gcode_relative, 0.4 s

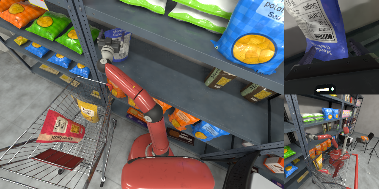R 722 127 1070, 90 -42 12, 43 90 0, 110. Camera 43 245 1594, 42 -24 -87, -33 -94 10

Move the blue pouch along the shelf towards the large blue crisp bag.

G91 G1 X0.3 Y-19.5 Z-1.1 A0.5 B1.1 C-15.7 S87.0
